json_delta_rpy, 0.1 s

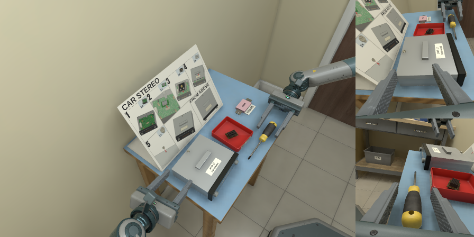R 479 -222 35, 9 96 -27, 100 -9 0, 64. L 641 167 99, 9 -88 -47, -99 -10 0, 70. Base. Camera 406 423 815, 40 -50 -77, -82 -56 -7

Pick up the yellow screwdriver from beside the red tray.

{"right": {"position": {"x": -0.1, "y": 0.3, "z": -1.0}}}
